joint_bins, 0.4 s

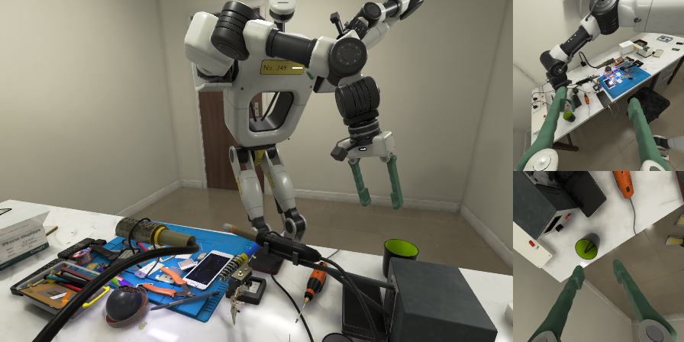R joints 124 11 -120 63 -49 18 46, 734 -99 184, 17 24 -95, -95 -22 -23, 60. L joints 167 39 -117 144 -17 -12 -73, 417 -8 518, 33 -80 -50, -92 -16 -36, 124. Torso joints 462. Camera 1110 -611 441, -86 42 -30, 45 89 -3

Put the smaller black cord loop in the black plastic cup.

done
